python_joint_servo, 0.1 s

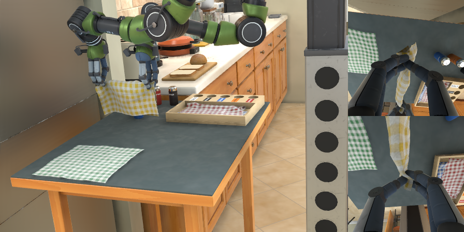R joints -23 7 103 36 -91 121, 467 9 177, 0 0 -100, -2 -100 0, 0, tips 0 -5 142, 12 6 145, -12 8 145. L joints -14 34 64 38 -87 106, 654 8 188, 0 0 -100, 0 -100 0, 0, tips 0 4 142, 12 -2 144, -12 -6 145. Torso joints 807. Base. Camera -188 1393 525, 37 -88 -29, -93 -36 -9
right.servo_j([-0.393, 0.114, 1.804, 0.632, -1.587, 2.104])
right.gripper.move(0.000)
right.move_thumb(0.000, -0.005, 0.142)
right.move_index(0.012, 0.006, 0.145)
right.move_middle(-0.012, 0.008, 0.145)
left.servo_j([-0.247, 0.602, 1.113, 0.669, -1.522, 1.847])
left.gripper.move(0.000)
left.move_thumb(0.000, 0.004, 0.142)
left.move_index(0.012, -0.002, 0.144)
left.move_middle(-0.012, -0.006, 0.145)
torso.move(0.807)
base.move(0.000, 0.000, 0.000)

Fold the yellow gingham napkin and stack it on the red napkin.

right.servo_j([-0.395, 0.106, 1.813, 0.631, -1.587, 2.107])
right.move_thumb(0.000, 0.007, 0.136)
right.move_index(0.012, -0.004, 0.141)
right.move_middle(-0.012, -0.004, 0.140)
left.servo_j([-0.249, 0.593, 1.128, 0.668, -1.527, 1.853])
left.move_thumb(0.000, -0.007, 0.136)
left.move_index(0.012, 0.005, 0.140)
left.move_middle(-0.012, 0.006, 0.140)
